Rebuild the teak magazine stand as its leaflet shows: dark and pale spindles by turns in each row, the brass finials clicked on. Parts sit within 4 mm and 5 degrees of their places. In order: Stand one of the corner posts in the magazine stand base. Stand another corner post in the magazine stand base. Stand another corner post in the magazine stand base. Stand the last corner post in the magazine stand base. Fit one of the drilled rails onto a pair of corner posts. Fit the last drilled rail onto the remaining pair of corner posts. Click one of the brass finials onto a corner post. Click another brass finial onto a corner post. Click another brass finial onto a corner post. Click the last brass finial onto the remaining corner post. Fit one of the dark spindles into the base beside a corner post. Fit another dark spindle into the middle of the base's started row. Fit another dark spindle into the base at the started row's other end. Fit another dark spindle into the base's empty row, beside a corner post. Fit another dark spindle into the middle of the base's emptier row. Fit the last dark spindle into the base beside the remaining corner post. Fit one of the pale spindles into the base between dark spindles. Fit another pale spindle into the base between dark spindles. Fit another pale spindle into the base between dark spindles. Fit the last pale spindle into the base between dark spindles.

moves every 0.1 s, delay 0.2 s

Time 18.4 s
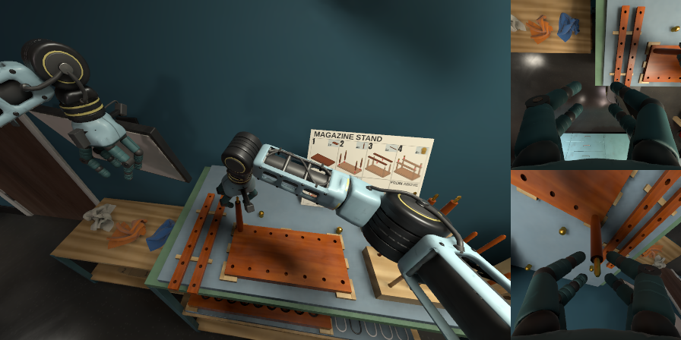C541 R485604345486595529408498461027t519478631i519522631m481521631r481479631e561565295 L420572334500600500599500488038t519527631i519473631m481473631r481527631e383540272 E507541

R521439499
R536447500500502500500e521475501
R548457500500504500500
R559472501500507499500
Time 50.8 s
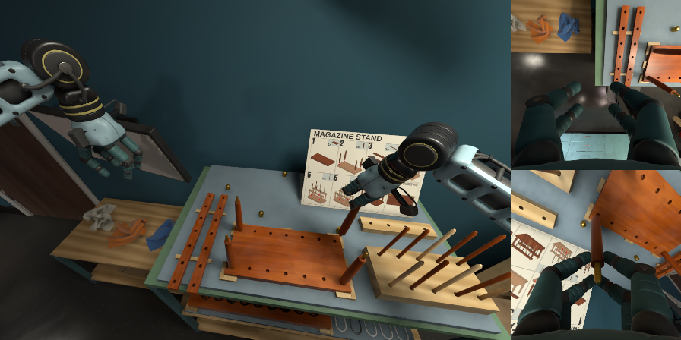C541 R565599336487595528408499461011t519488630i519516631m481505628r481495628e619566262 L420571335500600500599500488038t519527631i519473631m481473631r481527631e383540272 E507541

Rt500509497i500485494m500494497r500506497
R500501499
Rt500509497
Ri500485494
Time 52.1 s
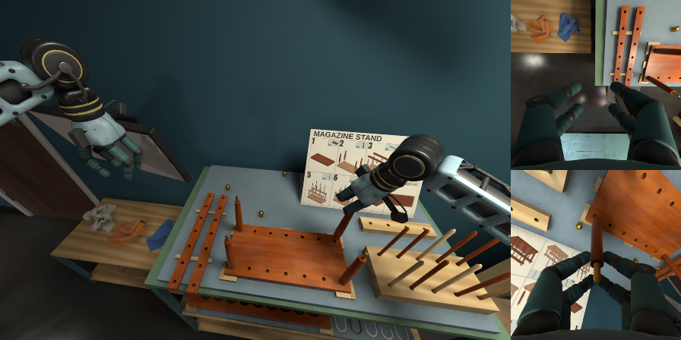C541 R564603336486595528408498461012t519487631i519516631m481506628r481494628e618567262 L420571335500600500599500489038t519527631i519473631m481473631r481527631e383540272 E507541

R501500499
R502501499i500484494m500493497r500508497
R503503500
R503504500
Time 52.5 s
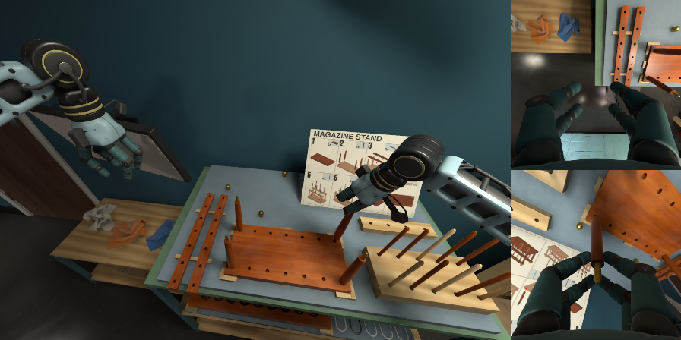C541 R565603336486595528408498461012t519488630i519516631m481506628r481494628e618567262 L420571335500600500599500488038t519527631i519473631m481473631r481527631e383540272 E507541

R502505500
R501505499
R500506499
R500506499
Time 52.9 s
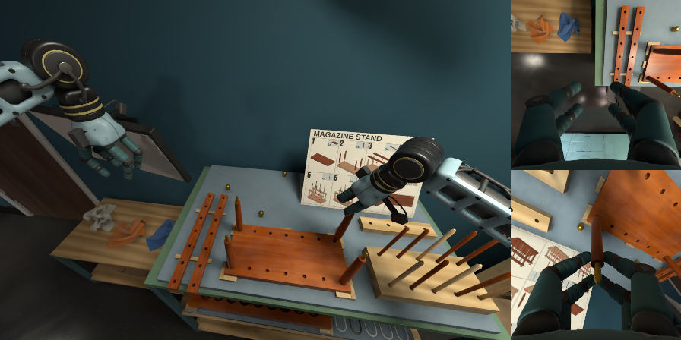C541 R565605336486595528408498461012t519488630i519516631m481506628r481494628e619567261 L420571335500600500599500489038t519527631i519473631m481473631r481527631e383540272 E507541

R500506498
R501499499t500511496i500481492m500489495r500510495
Rt500512495i500479490m500488493r500512493
Ri500480491
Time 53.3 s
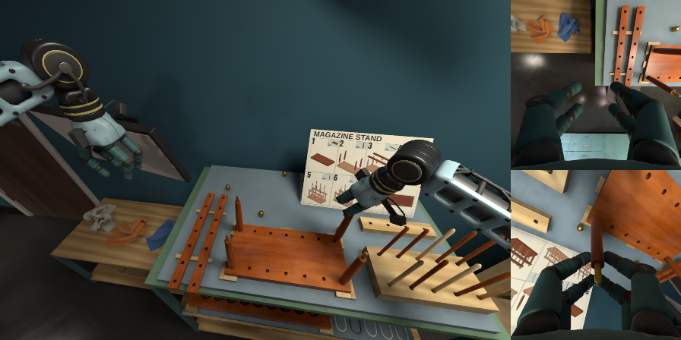C541 R565606336486595528408498461011t519488630i519516631m481506628r481494628e619568261 L420571335500600500599500489038t519527631i519473631m481473631r481527631e383540272 E507541

Rm500488494
hold
hold
R501497499t500509497i500485494m500493497r500507497
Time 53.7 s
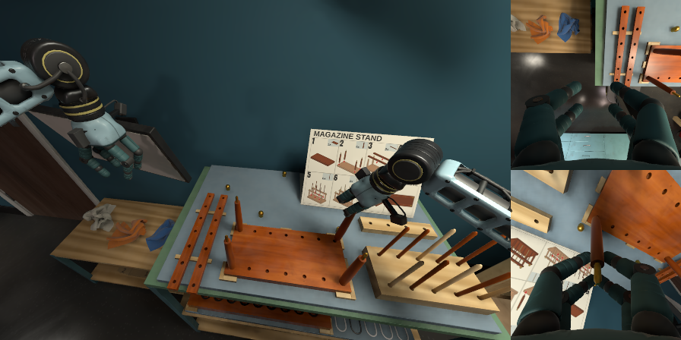C541 R565605336486595528408498461011t519488630i519516631m481506628r481495628e619568261 L420571335500600500599500488038t519527631i519473631m481473631r481527631e383540272 E507541

R501495499
R501493499
R500494499
R500496499
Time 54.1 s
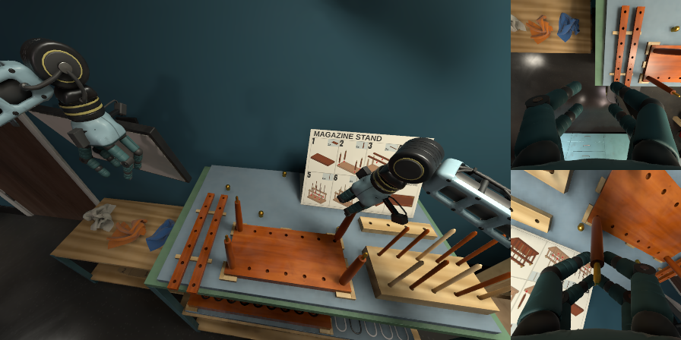C541 R566604336486595528408498461011t519488630i519516631m481506628r481494628e619567261 L420571335500600500599500489038t519527631i519473631m481473631r481527631e383540272 E507541

hold
Rt500508497i500486495m500494497r500506497
hold
Ri500487495
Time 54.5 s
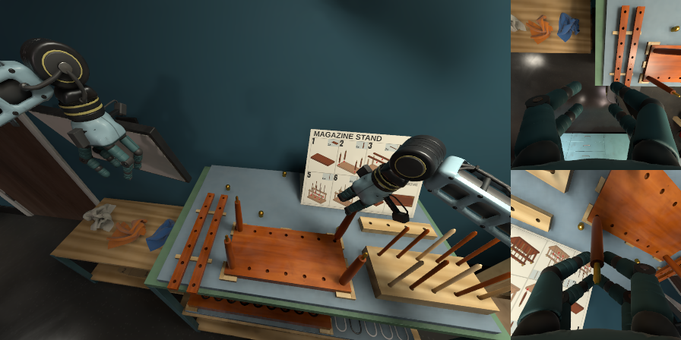C541 R566603336486595528408498461012t519488631i519516631m481506628r481494628e619567261 L420571335500600500599500488038t519527631i519473631m481473631r481527631e383540272 E507541

hold
R500501498
R500503498
R500505498
R500506499
